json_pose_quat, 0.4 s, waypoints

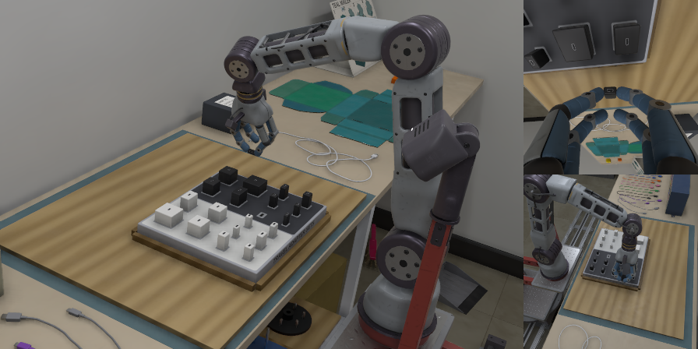R 765 -101 132, -1 -37 -93, 100 -7 1, 16, tips 18 -16 147, 18 16 146, -18 12 145, -18 -12 145. Base. Camera 109 1214 789, 39 -81 -45, -87 -48 11
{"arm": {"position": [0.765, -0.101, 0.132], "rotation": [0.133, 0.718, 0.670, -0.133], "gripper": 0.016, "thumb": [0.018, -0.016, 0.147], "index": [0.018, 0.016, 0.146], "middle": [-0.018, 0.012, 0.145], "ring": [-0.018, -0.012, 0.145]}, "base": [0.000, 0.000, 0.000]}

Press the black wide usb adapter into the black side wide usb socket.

{"arm": {"position": [0.710, -0.038, 0.129], "rotation": [0.026, 0.910, 0.412, -0.040], "gripper": 0.002, "thumb": [0.018, -0.013, 0.146], "index": [0.018, 0.011, 0.145], "middle": [-0.018, 0.009, 0.145], "ring": [-0.018, -0.010, 0.145]}, "base": [0.000, -0.001, 0.000]}
